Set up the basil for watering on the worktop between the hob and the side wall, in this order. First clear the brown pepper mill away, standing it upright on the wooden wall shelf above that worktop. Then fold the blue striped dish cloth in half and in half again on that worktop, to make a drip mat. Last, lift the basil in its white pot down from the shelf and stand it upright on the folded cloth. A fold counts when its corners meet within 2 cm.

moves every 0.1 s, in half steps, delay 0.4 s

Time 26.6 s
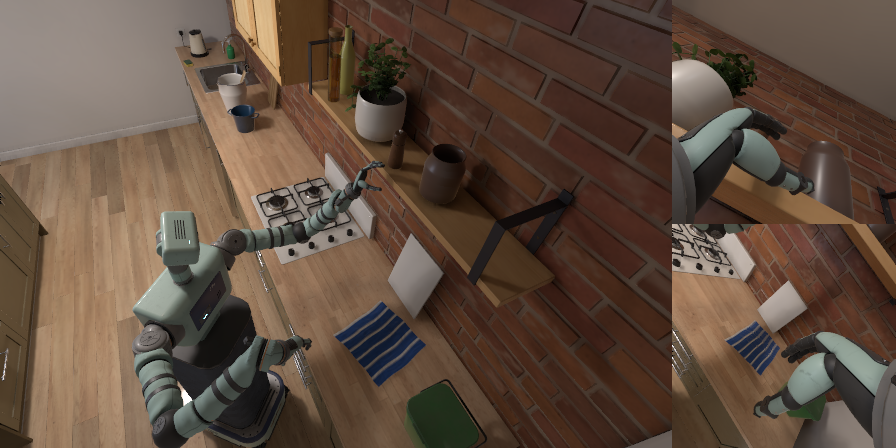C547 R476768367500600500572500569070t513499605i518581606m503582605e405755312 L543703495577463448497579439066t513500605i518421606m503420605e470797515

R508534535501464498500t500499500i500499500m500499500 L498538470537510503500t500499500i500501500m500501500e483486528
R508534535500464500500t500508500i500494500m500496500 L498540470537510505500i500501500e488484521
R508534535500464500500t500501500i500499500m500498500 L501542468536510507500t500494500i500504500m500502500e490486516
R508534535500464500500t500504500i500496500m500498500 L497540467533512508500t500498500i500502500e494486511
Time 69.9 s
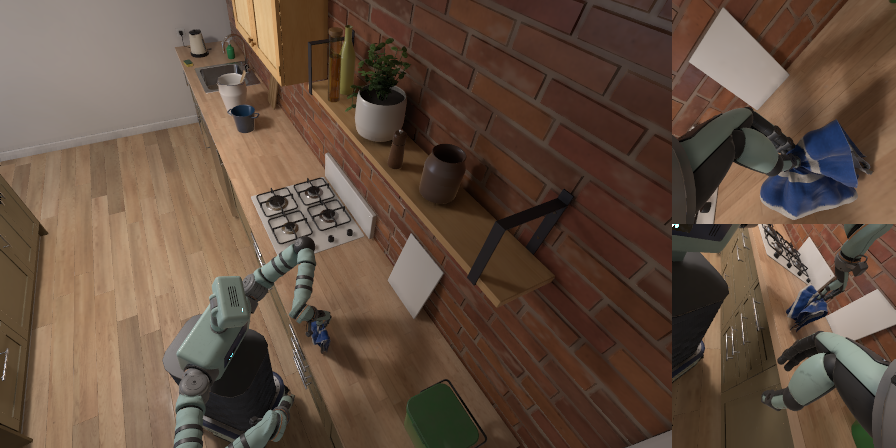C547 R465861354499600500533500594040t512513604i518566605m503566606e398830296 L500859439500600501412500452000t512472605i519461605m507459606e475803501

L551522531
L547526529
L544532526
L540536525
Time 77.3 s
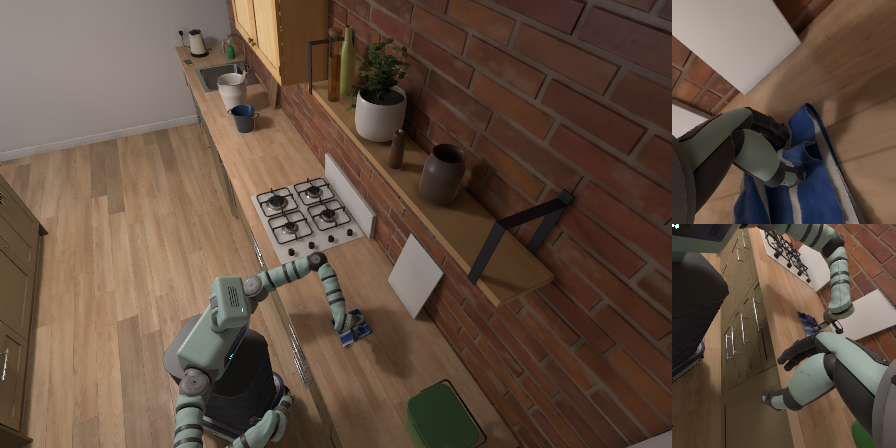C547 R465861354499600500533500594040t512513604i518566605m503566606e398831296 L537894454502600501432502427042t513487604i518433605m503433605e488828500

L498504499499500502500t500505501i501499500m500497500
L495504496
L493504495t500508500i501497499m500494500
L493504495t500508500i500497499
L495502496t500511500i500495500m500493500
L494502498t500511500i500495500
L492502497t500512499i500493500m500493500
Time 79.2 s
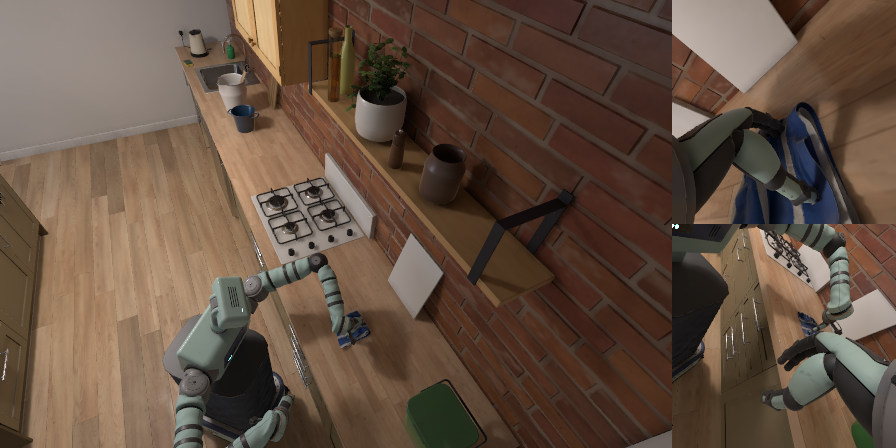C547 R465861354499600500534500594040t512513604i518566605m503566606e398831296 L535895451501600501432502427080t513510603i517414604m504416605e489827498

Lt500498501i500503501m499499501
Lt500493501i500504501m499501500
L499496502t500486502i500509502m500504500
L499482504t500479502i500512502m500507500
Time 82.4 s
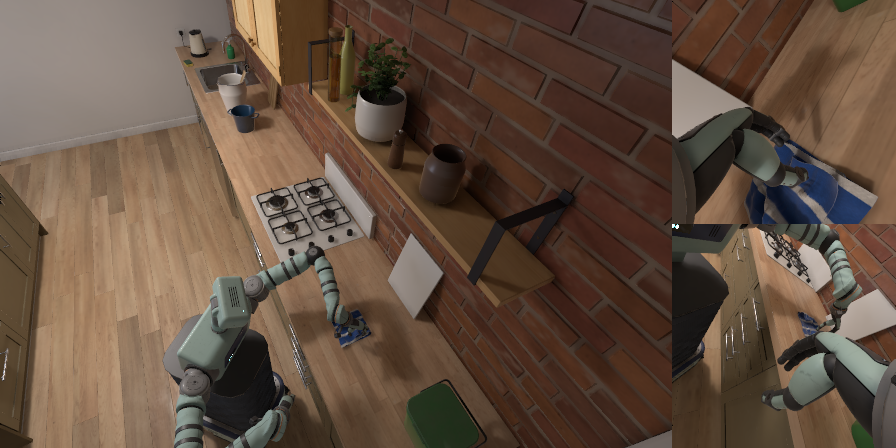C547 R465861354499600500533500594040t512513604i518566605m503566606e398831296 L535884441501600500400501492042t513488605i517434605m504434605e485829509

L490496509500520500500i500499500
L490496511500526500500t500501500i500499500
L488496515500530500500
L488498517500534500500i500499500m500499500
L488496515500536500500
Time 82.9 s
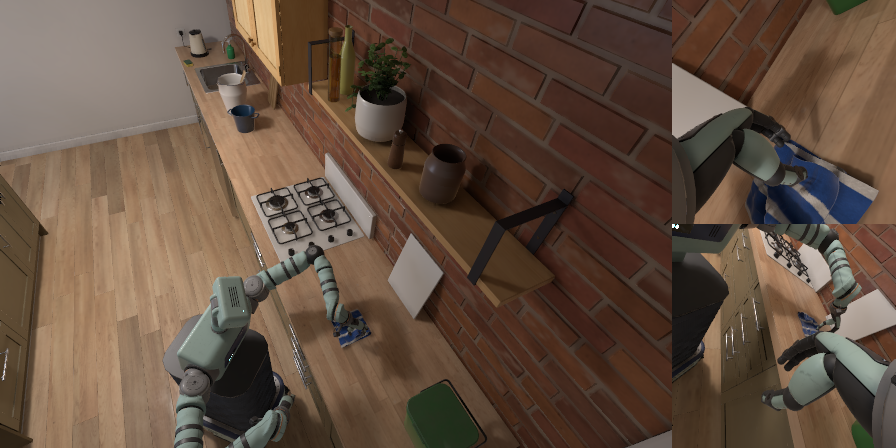C547 R465861354499600500533500594040t512513604i518566605m503566606e398831296 L534884442501600500400501498040t513487605i518435605m504435605e483830513

L486496514500536500500t500501500i500499500m500499500
L486496516500536500500i500499500
L486496516500536500500t500501500i500499500m500499500
L486496514499536502500t500501500i500499500
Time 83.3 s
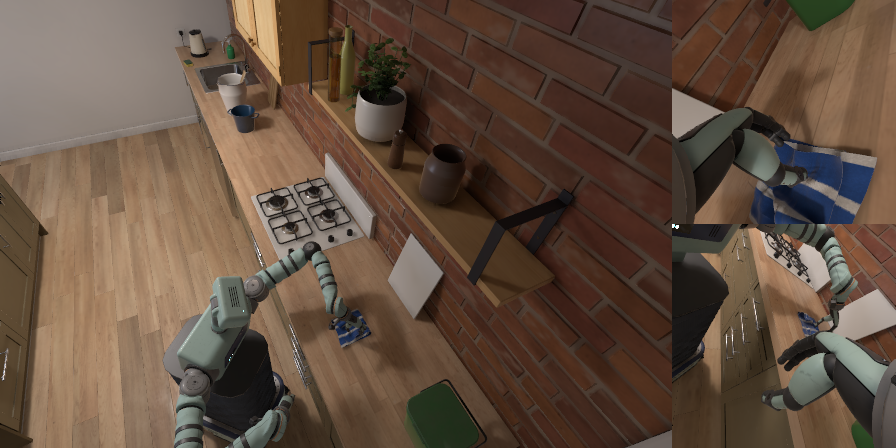C547 R465861354499600500534500594040t512513604i518566605m503566606e398831296 L532883444502600500402502519041t513488605i518434605m504434605e480831518

L488496515499536502500t500501500i500499500m500499500
L488496517500534500500t500501500i500499500
L486496516500534500500t500502500i500499500m500499500
L486496516500536500500i500499500
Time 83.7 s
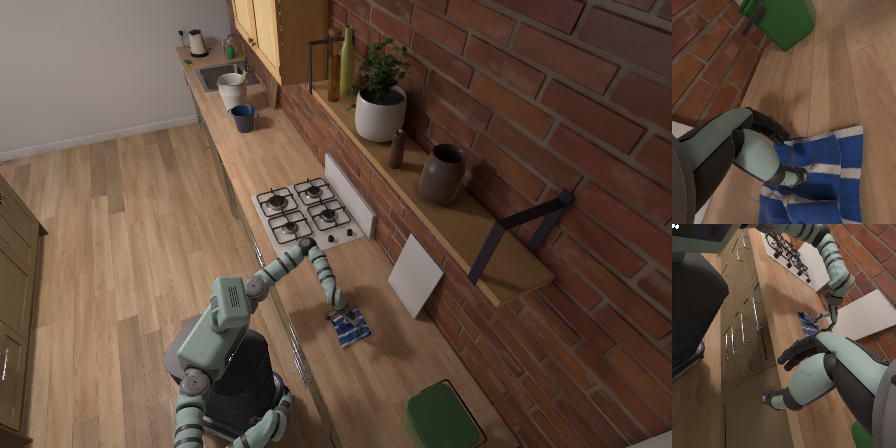C547 R465861354499600500534500594040t512513604i518566605m503566606e398831296 L530883448502600500411502545043t513489605i518433605m504433605e475832525

L488496515500536500500i500499500m500499500
L488496515500536500500i500499500m500499500
L486496514500536500500t500501500i500499500m500498500
L486496516500536500500i500499500m500499500
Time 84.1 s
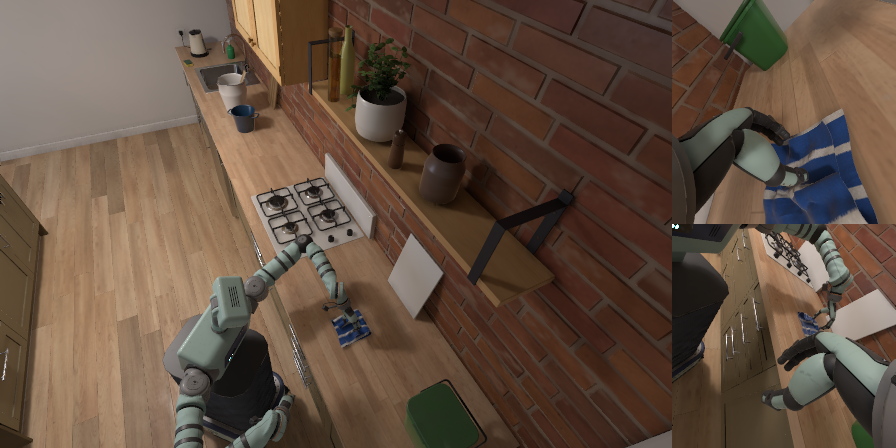C547 R465861354499600500533500594040t512513604i518566605m503566606e398831296 L527883451501600499426501567045t513489605i518432605m504432605e470832530

L486496514500536500500i500499500m500499500
L487496512500532500500
L490498511500528500500
L492504510500522500500
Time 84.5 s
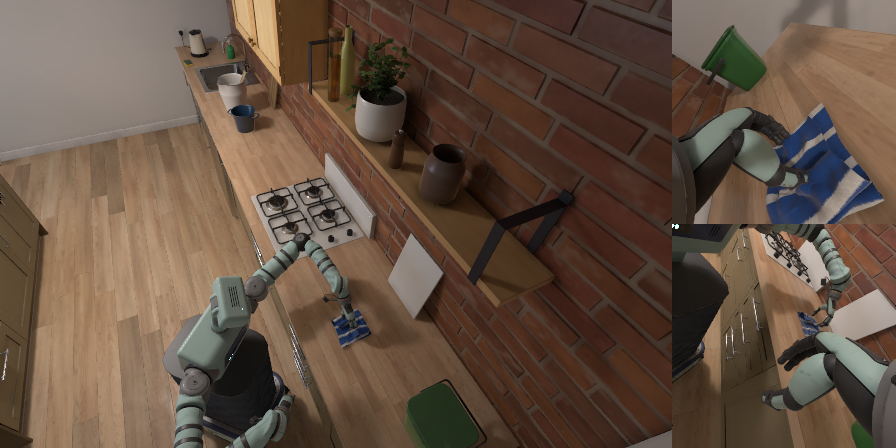C547 R465861354499600500534500594040t512513604i518566605m503566606e398831296 L525883454501600499447501585047t513491605i518431605m504431605e468833533

L494512506500514500500
L494520504502506501500e506502496
L497526501e509502493
L498528499
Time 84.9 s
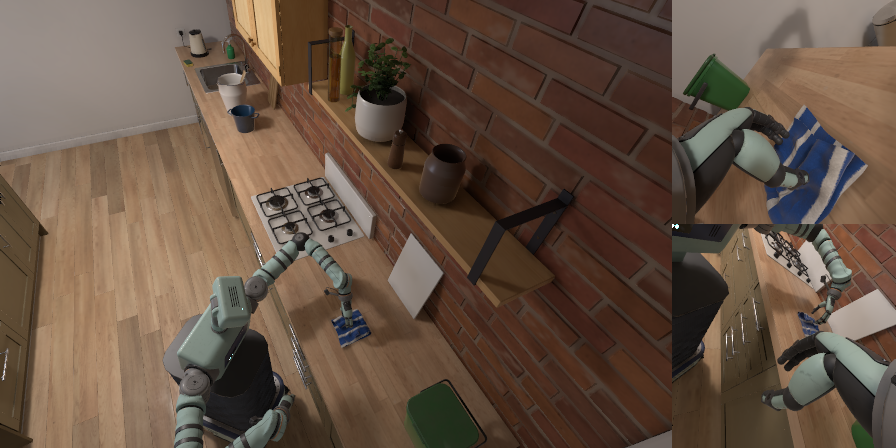C547 R465861354499600500534500594040t512513604i518566605m503566606e398831296 L523883457500600498469502595048t513491605i518430605m504430605e467834534

L498528499
L498524499
L496522501
hold
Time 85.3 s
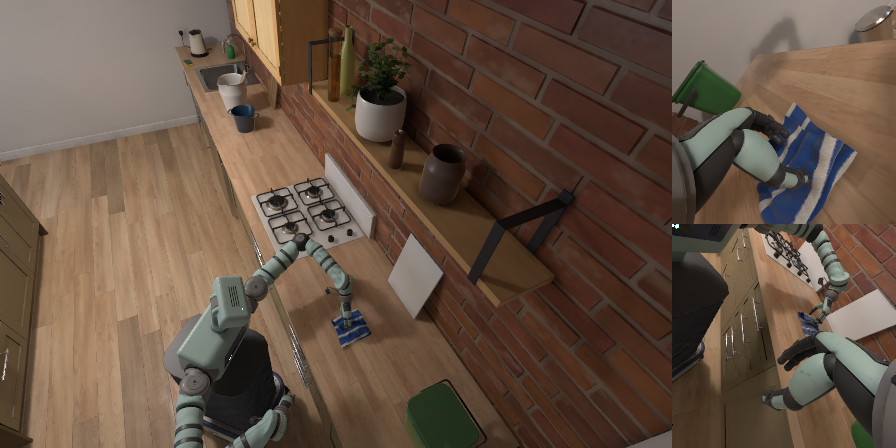C547 R465861354499600500534500594040t512513604i518566605m503566606e398831296 L522887458500600499475501597048t513491605i518430605m504430605e467834533

L497500501
hold
hold
Lt500501500
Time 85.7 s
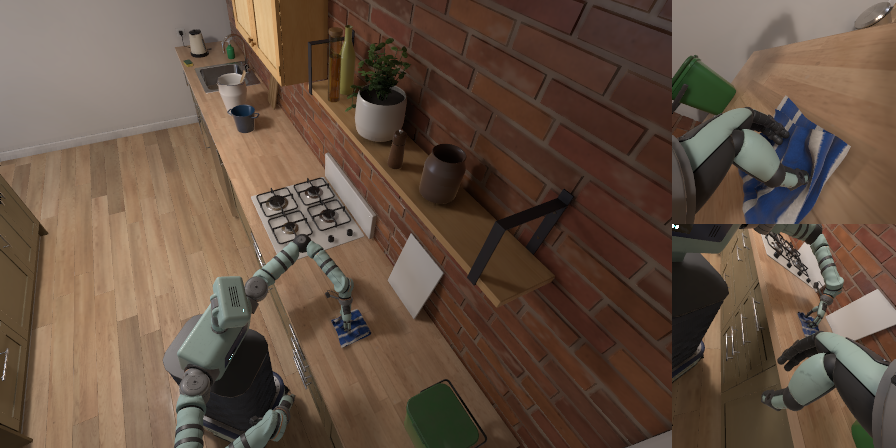C547 R465861354499600500534500594040t512513604i518566605m503566606e398831296 L522893458500600499475501597048t513491605i518430605m504430605e468836533

hold
L498496499
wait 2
L498498499
L498502499
L498506499
L498508499
L497506501i500499500
L499506502500502500500t501499500m500499500
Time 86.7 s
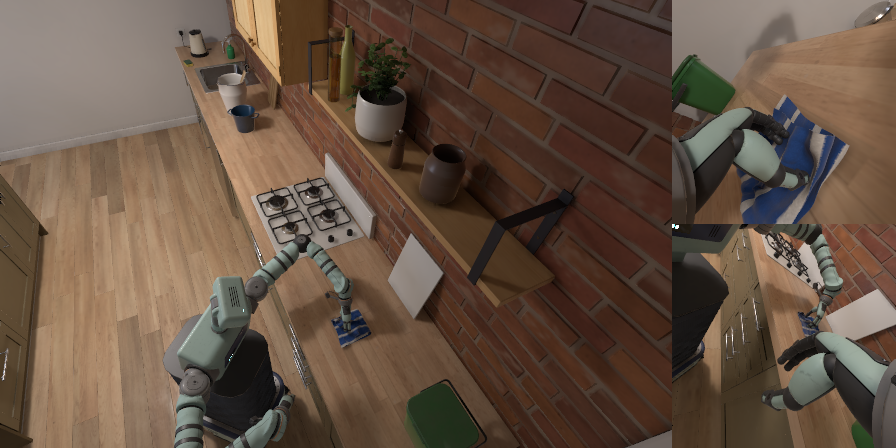C547 R465861354499600500534500594040t512513604i518566605m503566606e398831296 L522894458500600499475501597049t513492605i518430605m504430605e468836533

hold
Lm500498500
hold
Lt500501500i499498500m499497501
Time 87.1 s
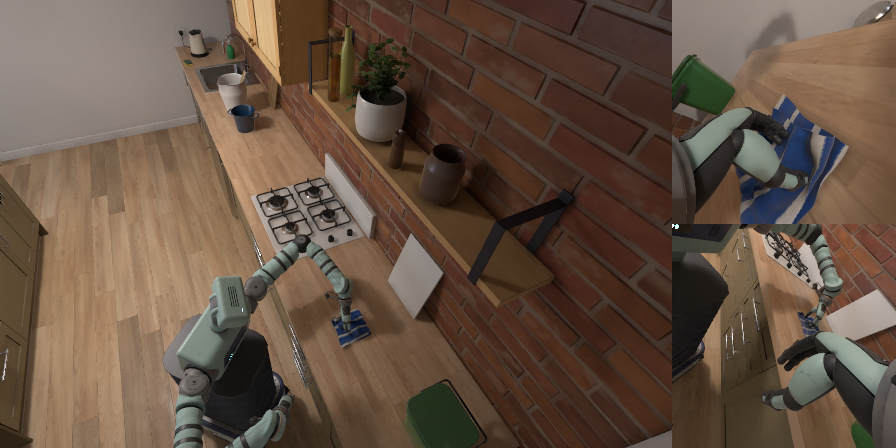C547 R465861354499600500534500594040t512513604i518566605m503566606e398831296 L522894458500600499475501597049t512492605i518430605m504430605e469836533

L498504499t500502500i499496500m499496501
L499504497t500501500i499497500m499497501
L499504496498498499500t500505500i500494500m500493501
L499502496t500503500i500497500m500495501
L499504496500500500500t500507500i501492500m500490500
L499504496t501504500i501496500m500494500
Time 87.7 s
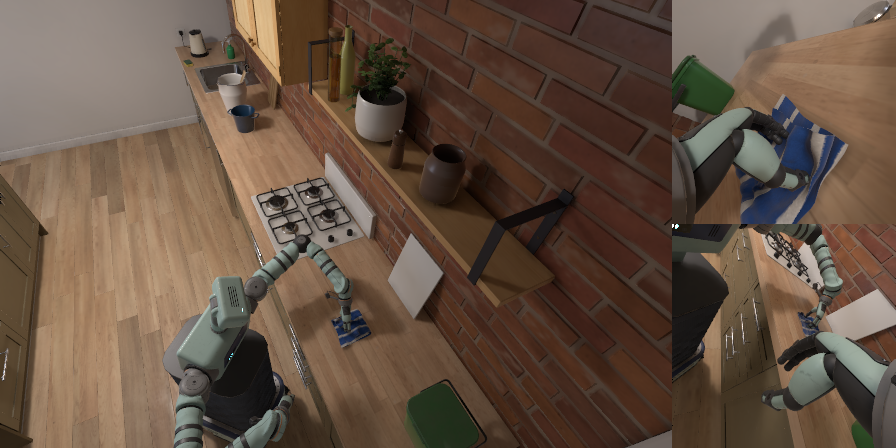C547 R465861354499600500534500594040t512513604i518566605m503566606e398831296 L522894458500600499476501597050t513492604i517429605m503429605e469837533

L499502496t501508499i501492499m500489499
L499504496i500496499
L499504496t500510499i500494499m500489499
L499502496t500508500i500497500m500493500
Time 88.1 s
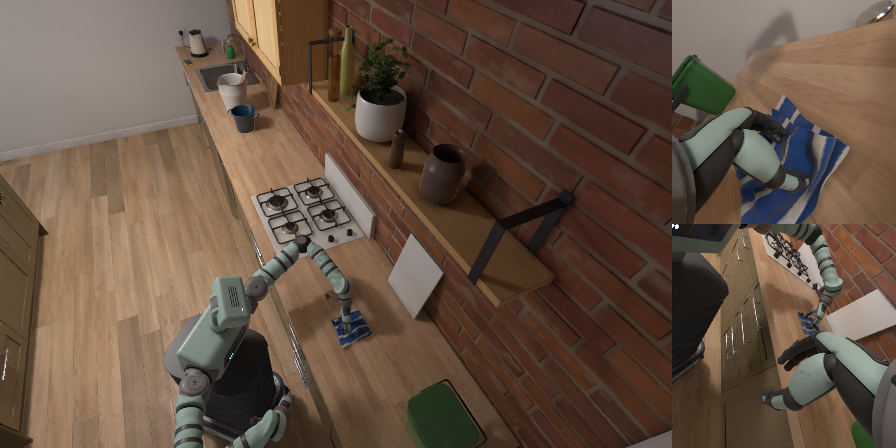C547 R465861354499600500534500594040t512513604i518566605m503566606e398831296 L522894457501600499475501597057t513495604i517424605m503427606e469837532

L499504497t500510499i500495500m500492500
L499504497i500497500m500495500
L499504497t500509498i500496500m500493500
L499504497
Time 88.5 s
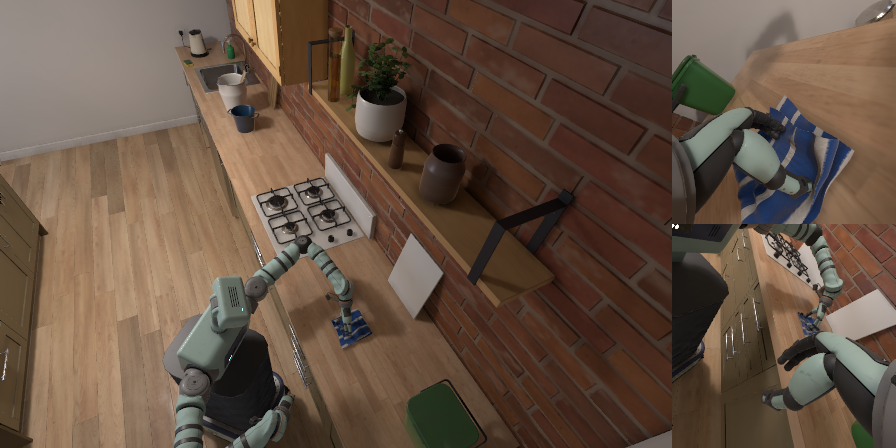C547 R465861354499600500534500594040t512513604i518566605m503566606e398831296 L523894456501600499475501597072t513502604i518417605m503416605e470837532

L499504497i500499500m500495500
Li500502501
Lt500496501i500504501m500498500
Lt500489503i500507502m500502501
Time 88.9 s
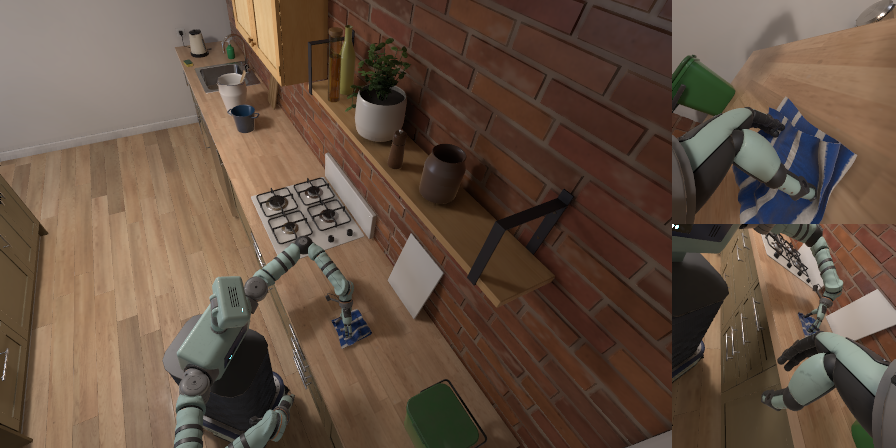C547 R465861354499600500533500594040t512513604i518566605m503566606e398831296 L523894455501600499475501597080t513509604i518412604m503413605e470837531

Lt500482504i500510503m500505501
Lt501480503i500511502m500506500
Lt501484502i500508501m500505500
hold
Lt501494500
Lt501498500i500499500
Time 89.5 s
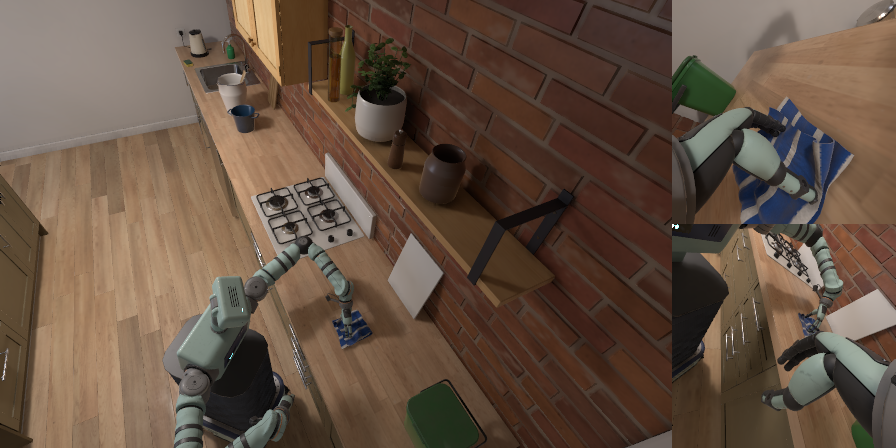C547 R465861354499600500534500594040t512513604i518566605m503566606e398831296 L523894455501600498475502597079t512507604i518416606m503413605e471837531

Lt501500499
L498502499t501502499i500498499m500499500
L498494499i500497499
L498486499i500498499
L497478501m500501500
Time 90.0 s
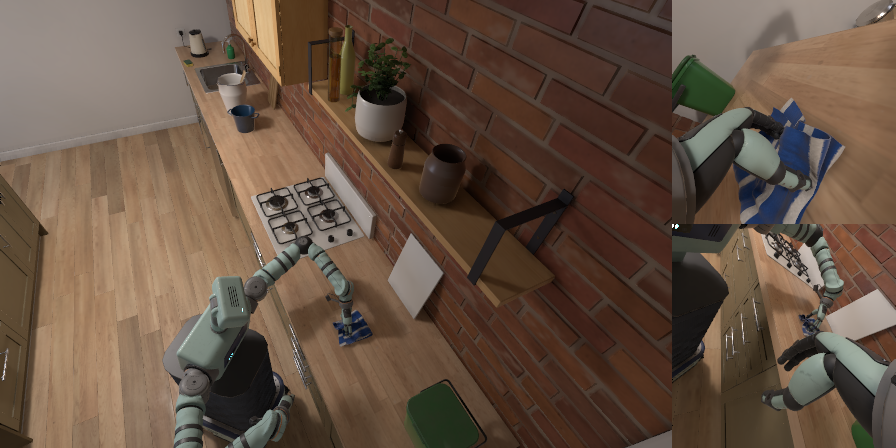C547 R465861354499600500534500594040t512513604i518566605m503566606e398831296 L523894455500600499475501597064t512497606i518422607m503418605e471837531

L496470501t500505500i500498500m500501500
L496466499t500507500i500495500m500498500
L498470499
L500482500
